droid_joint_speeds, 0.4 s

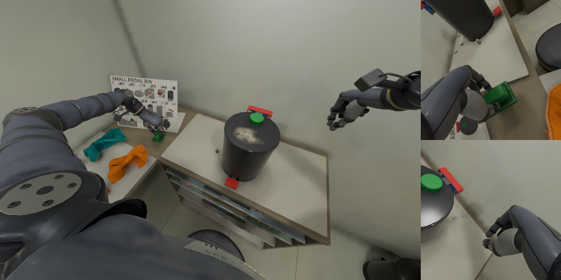R joints 92 51 -71 113 74 -83 45, 532 -171 350, -1 0 -100, 96 29 -1, 0, tips 15 38 125, 16 56 125, 7 44 74, -10 40 66, -22 39 59. L joints 63 74 -83 68 130 -71 -99, 459 489 79, 0 0 -100, -20 98 0, 10, tips 15 -30 124, 15 -66 125, 7 -45 63, -10 -42 56, -22 -41 51. Torso joints 769. Base. Camera 120 32 635, 58 26 -77, 41 -91 0

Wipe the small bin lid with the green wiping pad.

[0.00, -0.01, 0.00, 0.00, 0.00, 0.00, 0.00, 1.00, 0.000, 0.000, 0.000, 0.000, 0.000, 0.000, 0.000, 0.000, 0.000, 0.000, 0.000, 0.000, 0.000, 0.000, 0.000, 0.32, 0.12, -0.02, 0.70, -0.20, 0.06, 0.60, 1.00, 0.000, 0.000, 0.000, 0.000, 0.000, 0.000, 0.000, 0.000, 0.000, 0.000, 0.000, 0.000, 0.000, 0.000, 0.000, 0.001, 0.000, 0.000, 0.000]
